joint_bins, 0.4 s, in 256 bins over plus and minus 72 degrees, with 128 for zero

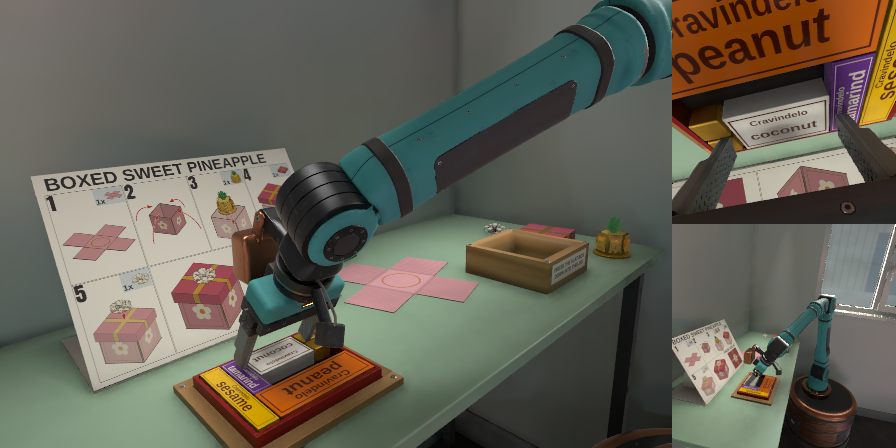R joints -67 9 106 -35 55 82, 432 614 42, 53 4 -85, -6 100 1, 90. Camera -58 865 335, 78 -57 -24, -60 -80 -5

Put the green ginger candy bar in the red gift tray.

132 117 136 133 121 108 194
